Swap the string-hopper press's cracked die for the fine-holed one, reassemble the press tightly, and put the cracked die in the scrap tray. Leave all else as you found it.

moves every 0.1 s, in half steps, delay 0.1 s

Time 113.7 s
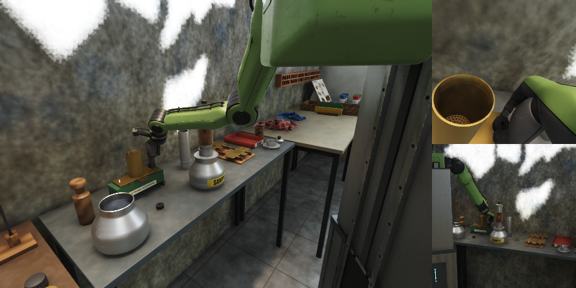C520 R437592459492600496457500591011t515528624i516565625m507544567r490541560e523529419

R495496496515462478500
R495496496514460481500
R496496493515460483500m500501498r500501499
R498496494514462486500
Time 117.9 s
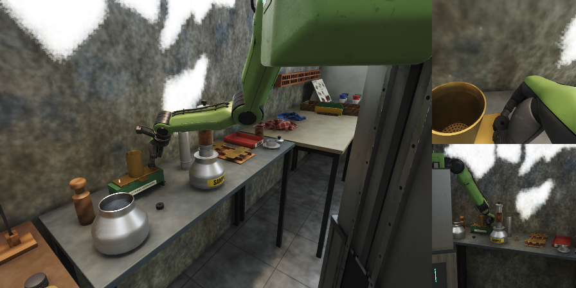C520 R437592459476597493471500596012t515528624i516566625m507543571r490540563e527530420

R496494498505488482500m500500497r500500497
R493496497511478476500i501488497m500500497r500500497
R493496497511470473500m500500497r500501497
R493496497514464474500
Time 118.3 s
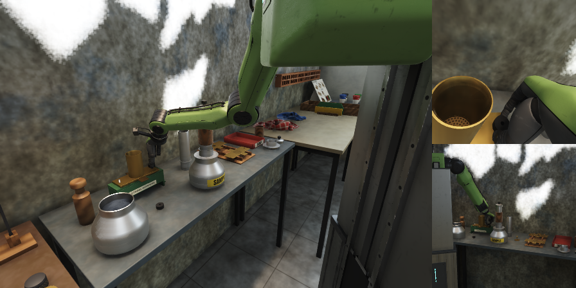C520 R437592459490599496460500592012t516528624i515566625m507543568r490540560e524530419

R495496496513462477500t500513497m500500497r500501498
R495496496515460478500
R495496496516460480500m500501498r500501498
R497496495515460483500
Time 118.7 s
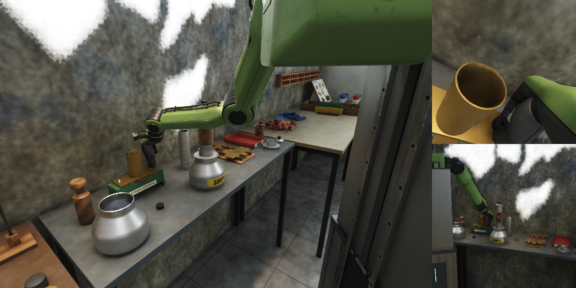C520 R437592458508599507434500575012t516528624i515566625m507544564r490542557e520529418

R498496494514462486500
R498498494512468490500t499513496m500501499r500501499
R498498497510476493500
R498494497507488496500
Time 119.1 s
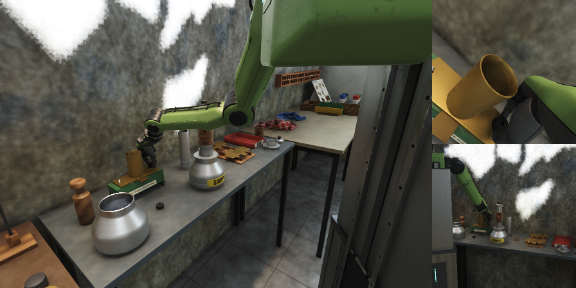C520 R437592458514597519418500558012t517529624i515566625m507545563r490543555e521530418

R498492497
hold
R499492498
hold
Rt498512497
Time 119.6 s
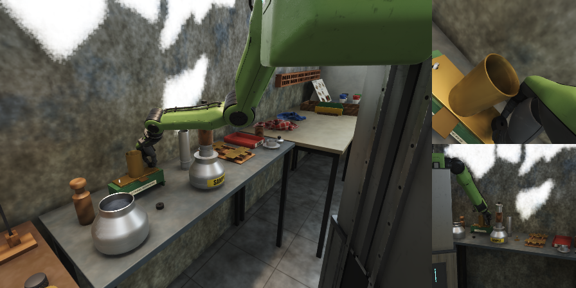C520 R437591458514597520417500556012t517528624i515566625m507545563r490543555e521530418

hold
R499498498
R499500498500500500500t498510498i501492498
R501500497t499504499i500498499
R501500497t501500500i500501500
Rt500498500i500502500
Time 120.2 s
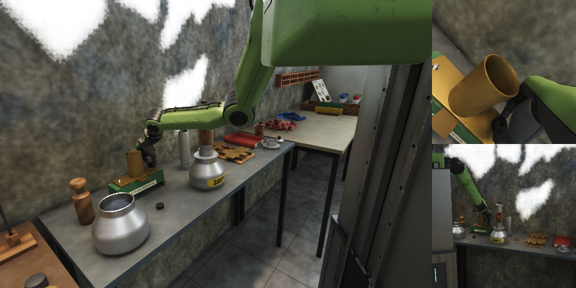C520 R437591458514597520417500556014t516527625i515566625m507545563r490543555e521530418

Rt500497500i500503500
Rt500496499i500504500
Rt500496499i500504500m500499505r500498504
Rt499497500m500498507r500497506
R500502500498502501500m500498508r500498508
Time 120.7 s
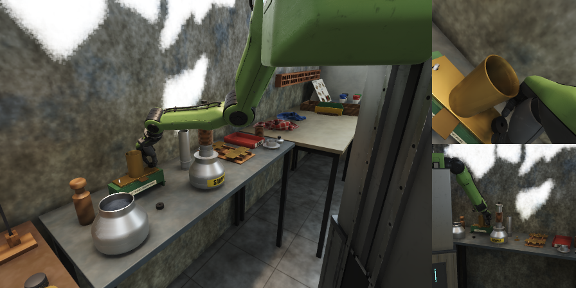C520 R437591458514597520417500556020t516523624i515571625m507544566r490542557e521530418

R500504500495510503500i500501500m499500506
R501504502491522508500r500500504
R502502503486532512500
R503500505486536514500m500500501r500500502
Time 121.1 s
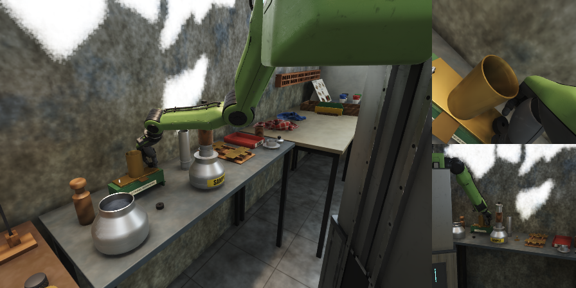C520 R437592458512598514424500565022t515521624i515572625m506543573r490541565e520530418

R502498503487538516500m500500501
R505498504487538516500
R505500504486536519500
R504500502487534520500
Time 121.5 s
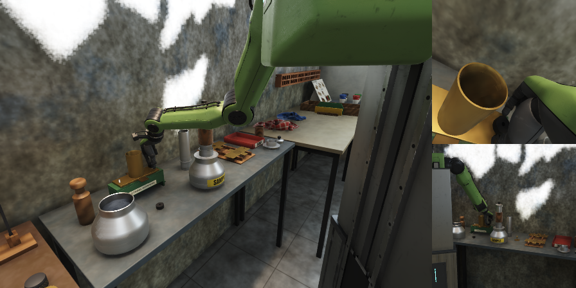C520 R437592458504600503442500581022t515521624i515573625m506543574r490541566e520529418

R506500501488534525500
R506500501489532527500
R507500500490526525500
R504500499493518522500t500504500i500497500
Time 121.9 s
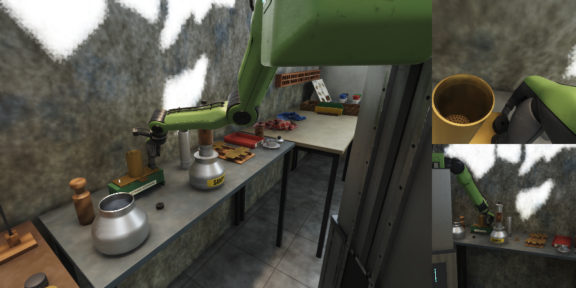C520 R437592459486599495463500593022t515521624i515573625m506543574r490541566e524530419

R503500501496510512500t500512500i500489500
R500500500499504506500t500511500
Rt500502500i500499500
Rt501505498i501496498m500500499r500500499
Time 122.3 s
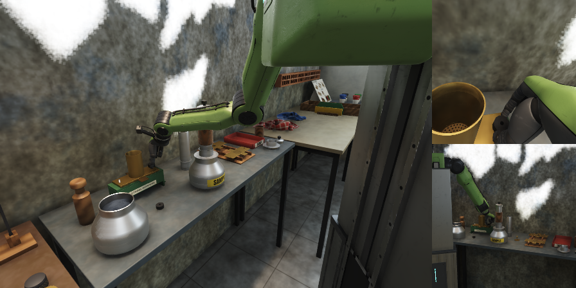C520 R437592459476597493471500596011t515528625i515566626m506543574r490541566e527530420

Rt501510497i502491497m500500497r500500497
R500500500501498497500t501512496i501489497
R497498499503494491500t501512497i501489497m500500497r500500497
R494496499505488482500m500500497r500500497
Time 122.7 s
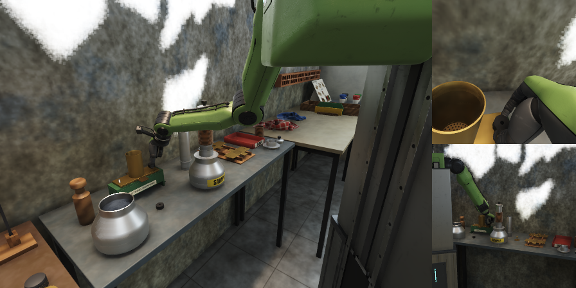C520 R438592458477597493470500596010t515530624i515566625m506543571r490541563e527530420

R494496499511478476500m500500497
R493496497513470472500m500500497r500500497
R493496497514464474500
R493496497513462477500m500500497r500501497
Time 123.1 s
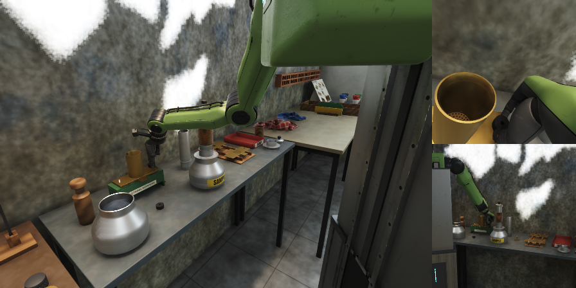C520 R437592458497600499451500587010t516529624i515565625m506543567r490541559e522529419

R495496496515460478500
R495496496516460480500m500500497r500501498
R497496495515460483500
R497496495514462486500t499512496m500501498r500501498
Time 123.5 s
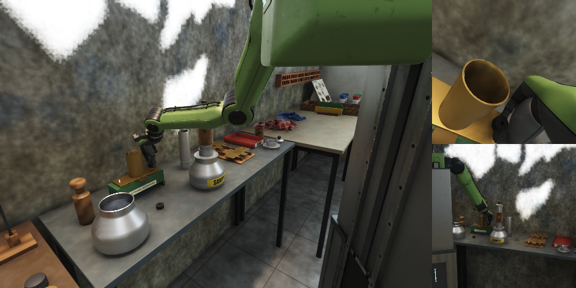C520 R437592458511599511429500570010t516529624i515565625m506543564r490542557e520529418

R497498495512468490500
R497496495510476493500
R498494497505488497500
R499492498502496499500
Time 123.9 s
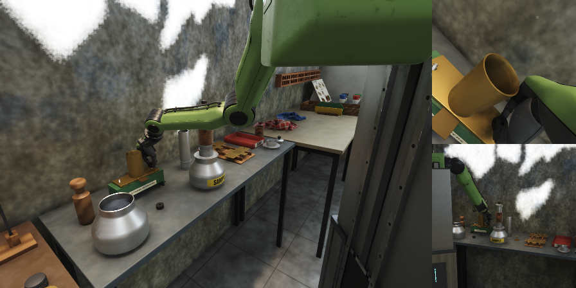C520 R437592458514597520418500557011t516529624i515565625m506544563r490543555e521530418

hold
R499492498
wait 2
R496498498
R496502498t499509498i501492498
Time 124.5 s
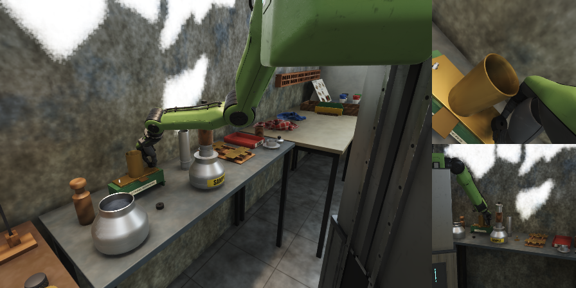C520 R437591458514597520417500556011t516529624i515565625m506544563r490543555e521530418

R496502498t500504499i501498499
Rt501500500i500502500
Rt501499500i500503500
Rt501498500i500504501
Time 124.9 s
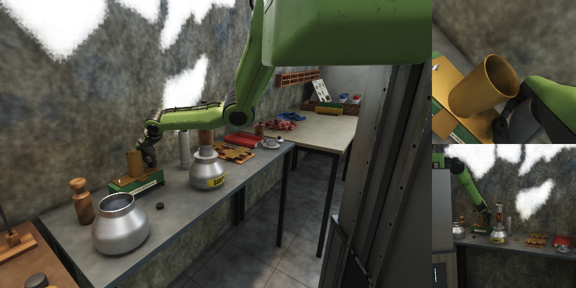C520 R436591458514597520417500556014t515526625i515566624m506544563r490543555e521530418

Rt501498499i500505500
Ri500502500
hold
R502502499500502500500t500498500i499500500m500499503r500499503
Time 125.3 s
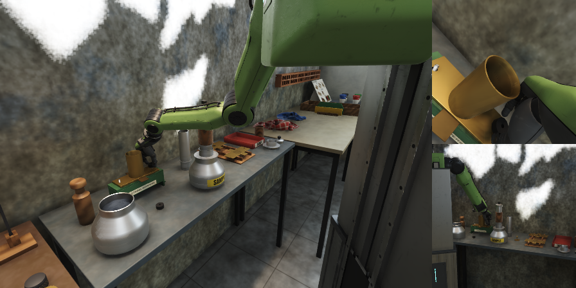C520 R436591458514597520417500556018t516524624i515570625m506544563r490543555e520530418

R503504501495512503500t499498501i500501501m500499506r500499505
R502504503490522507500i500502501m500500506r500499506
R502502503486530512500m500500506r500499506
R502500503486536514500i500501500m500500506r500499505
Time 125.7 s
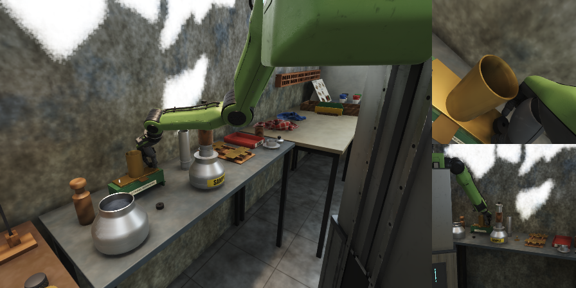C520 R436592458512598514424500565021t515522625i515571626m506544568r490541561e520530418

R504500502486538514500r500499504
R502498503485538517500
R505498504487536520500
R505500504488536522500
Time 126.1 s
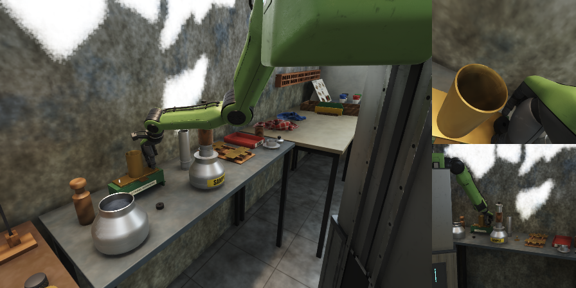C520 R437592458500600500447500585021t515522625i515572626m506543574r490540566e521529418

R507500503487534523500m500500501
R506500501488532525500
R506500501490524525500
R504500499493518522500t500505500i500495500
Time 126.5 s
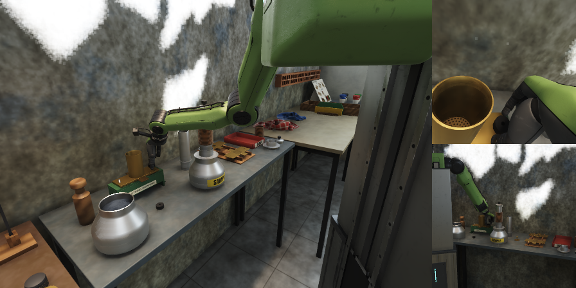C520 R437592459484599494465500594021t515522625i515572626m506543574r490540566e523530419

R503500501494510513500t500511500i501488500
R500500500t500505499i500495499m500500499
Rt500503500i500497500m500501500
Rt500505499i500495499
Rt500510498i501490498m500500498r500500498
